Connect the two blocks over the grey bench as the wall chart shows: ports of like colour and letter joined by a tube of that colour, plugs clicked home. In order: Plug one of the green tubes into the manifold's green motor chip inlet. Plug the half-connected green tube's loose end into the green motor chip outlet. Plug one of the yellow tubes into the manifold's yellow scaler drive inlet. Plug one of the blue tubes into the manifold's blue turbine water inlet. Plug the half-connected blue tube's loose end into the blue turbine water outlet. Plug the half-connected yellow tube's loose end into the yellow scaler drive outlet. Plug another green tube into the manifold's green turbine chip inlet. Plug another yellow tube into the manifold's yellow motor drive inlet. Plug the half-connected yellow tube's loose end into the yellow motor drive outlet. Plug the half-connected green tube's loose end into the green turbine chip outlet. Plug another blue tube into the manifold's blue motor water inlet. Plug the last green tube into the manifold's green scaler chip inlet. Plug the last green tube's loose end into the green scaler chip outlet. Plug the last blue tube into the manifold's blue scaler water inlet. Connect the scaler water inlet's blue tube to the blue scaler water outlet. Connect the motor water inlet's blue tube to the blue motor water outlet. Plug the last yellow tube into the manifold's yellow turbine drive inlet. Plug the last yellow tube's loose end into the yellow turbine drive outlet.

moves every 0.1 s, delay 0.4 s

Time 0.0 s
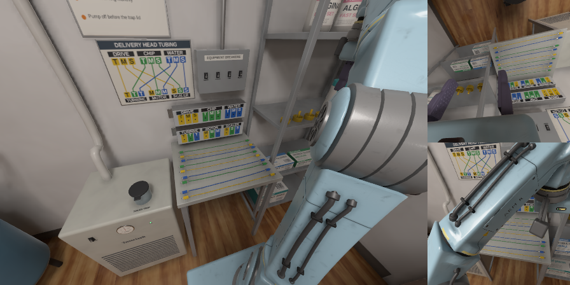C536 R575521337500600501404500473072e540517280

hold
R500498500
R500492500e500492500
R500485500e500483500
R500478500e500479500
R500473500e500478500
R500472500e500478500
R500474500e500478500
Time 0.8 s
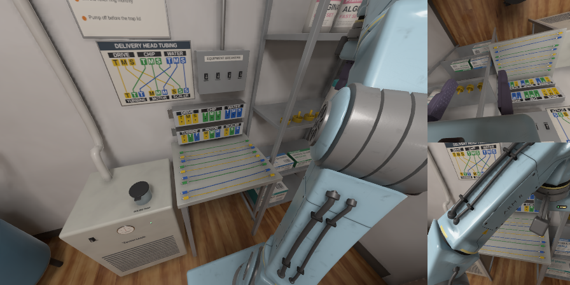C536 R575521337500600501404500473072e540518280

R500476500e500478500
R500477501e500478500
R500476500e500478500
R500476500e500478500
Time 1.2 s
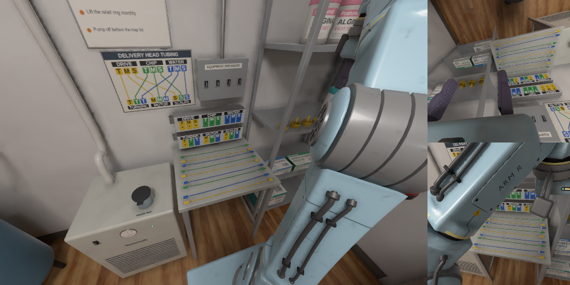C536 R575520336501600502404501473072e540519280

R500479500e500478500
R500486500e500481500
Re500490500
R500499500
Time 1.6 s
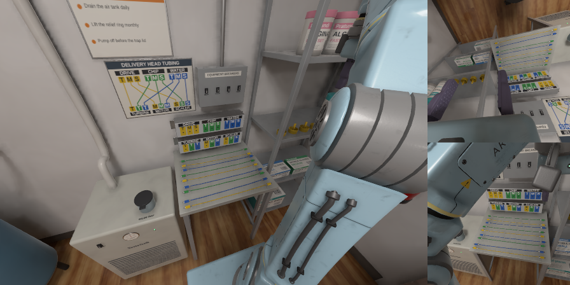C536 R575520336501600502404501473072e540519280

hold
hold
hold
R499509509501502500460
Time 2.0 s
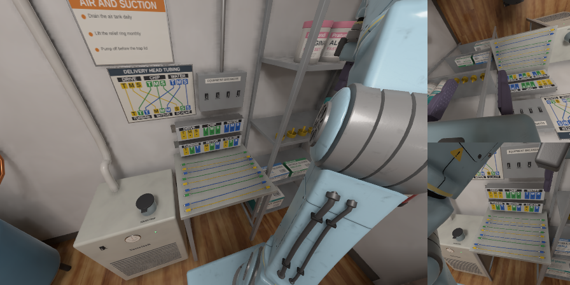C536 R575522337500600500404500473072e540517280

R497519518502504500460
R495527526503506501460
R494533531504508501460
R494538535505510501471
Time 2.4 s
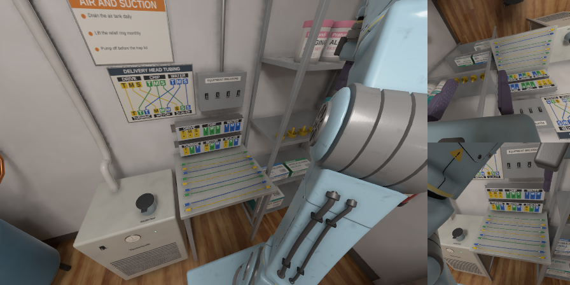C536 R574523338500600501404500474072e540517280

R493542539506511501500
R492546543506511500500
R492547544506511500500
R492547544506511500500
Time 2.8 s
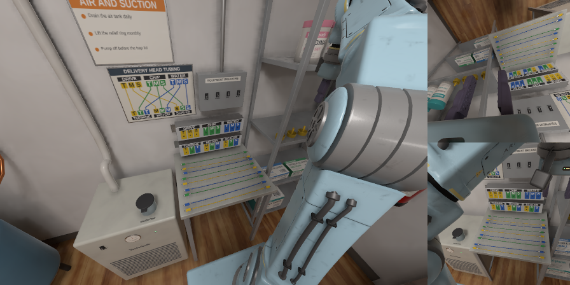C536 R573535349499600505402500483031e539517281

R493547543506511500500
R492548544506511500500
R492547544506511499500
R492547544506511499500
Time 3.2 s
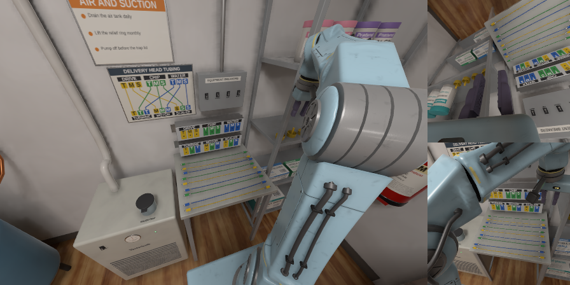C536 R569557369500599514400500501023e540519288

R492548544506511499500
R493548543506511498500
R493548543506511498500
R493548544506511498500
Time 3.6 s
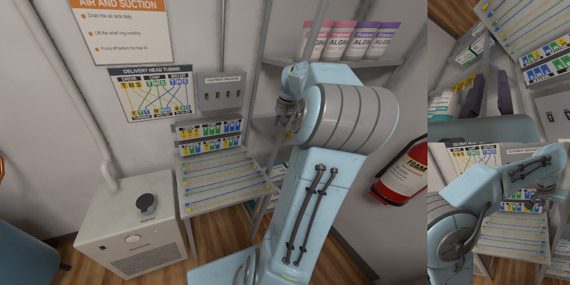C536 R567575386503598521401500515023e542521296

R493547544506511498500
R493547543505511497500e496525543
R494547543505511497500
R493549544505511497500
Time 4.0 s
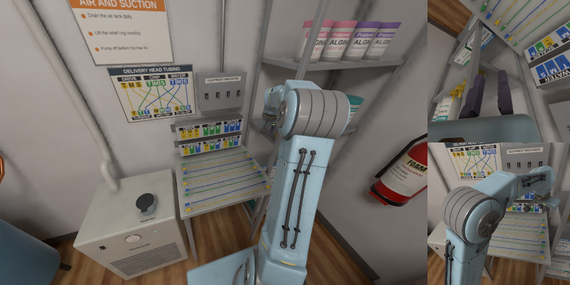C536 R563598407510595529406500533023e543529316

R492548544505511497500
R493547543505511496500
R495547542505511496500
R494548543505510496500
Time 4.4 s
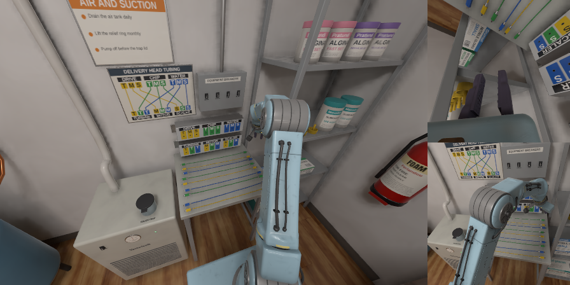C536 R560619426518592533413500549023e540542335

R494548544505510496500
R494547542504511496500
R494550536504509496500
R496552528503507496500
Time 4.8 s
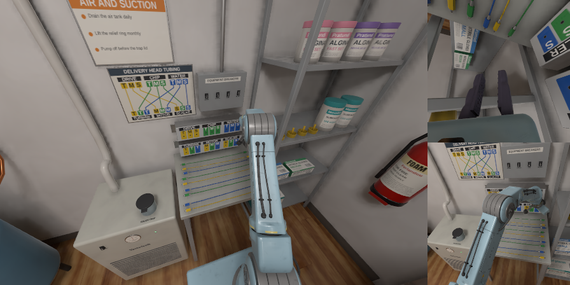C536 R558636443527589536421500561023e534556348

R499545516
R500534505
R501518500
R500507500
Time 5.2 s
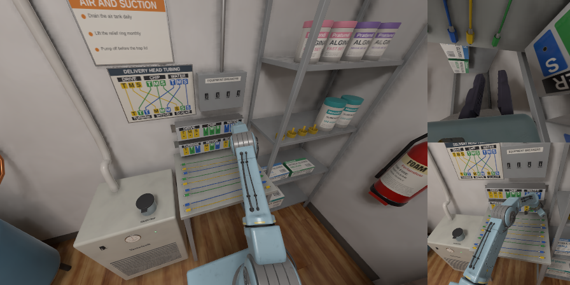C536 R555660460538585536431500573023e527591366

hold
hold
R505506506500504500508
R509513511500507500500
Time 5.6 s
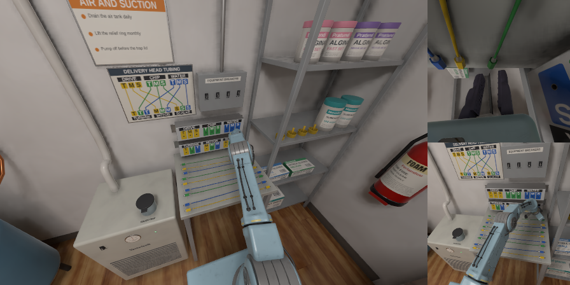C536 R555670462539585536432500573023e527599368

R509519509500505500500
R506515505500502500469
R502508502
hold
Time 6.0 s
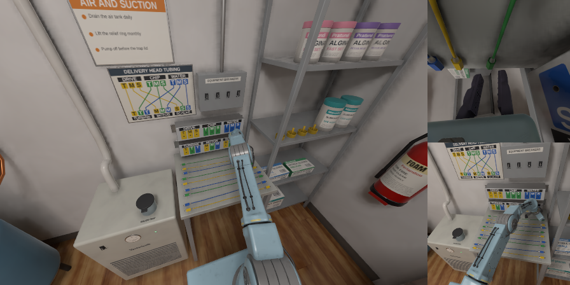C536 R556671464540585535434500575030e528602368

hold
R500501500
hold
R500499500
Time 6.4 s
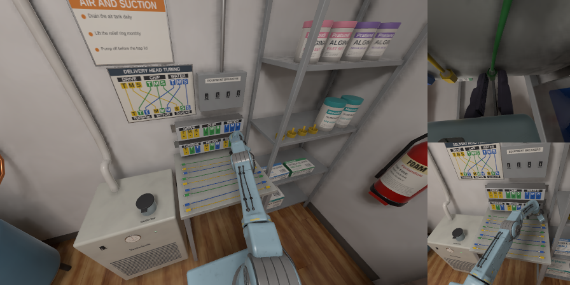C536 R558676466541585533437500578015e531615370

R500486499500499500500
R500473498500497500500
R499470492499493501500
R499477485497489503500
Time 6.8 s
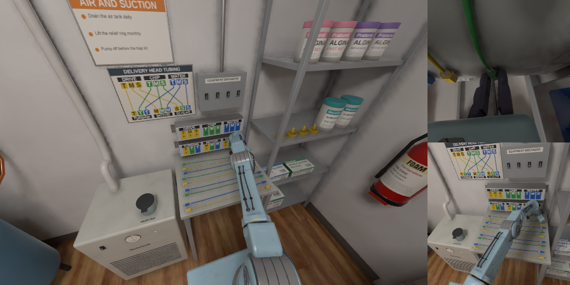C536 R558676466541585533437500577013e531615370

R498479482497487503500
R498477478496483503500
R497472471495477504500
R493467466494473504500
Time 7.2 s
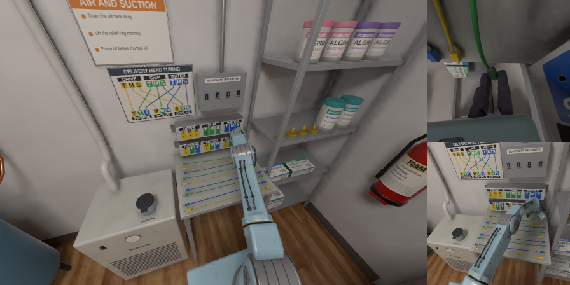C536 R558667463538586535431500572013e530602368

R484467464493471504500
R471474467493472503500
R457481471495475502500
R446489476497478501500
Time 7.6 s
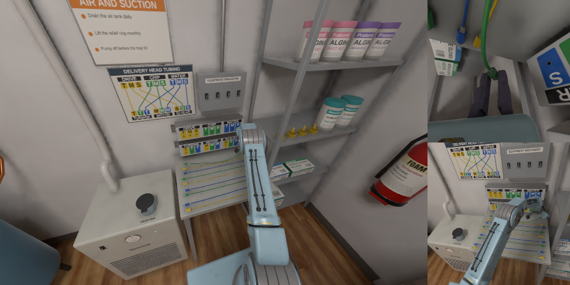C536 R556654450520590539410500545013e538572358

R441496481498480500500e489487491
R441504488500483500500
R443514498504485501500
R445523507507486501500
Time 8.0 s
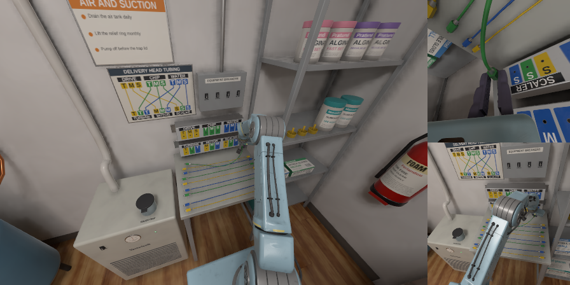C536 R542646439504593537401500512013e542559351

R449531514509488502500
R456532520510491503500
R465529522509493503500
R474522524507495502500
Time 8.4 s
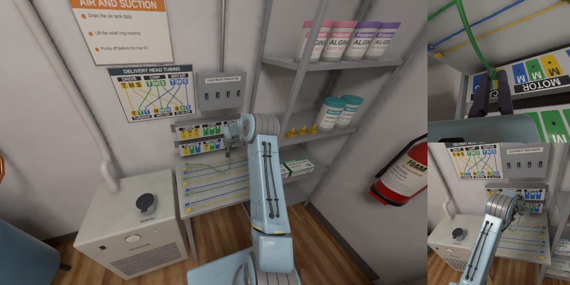C536 R517649436495592539401500487013e535556349

R484512525
R493505521
R498502511
hold
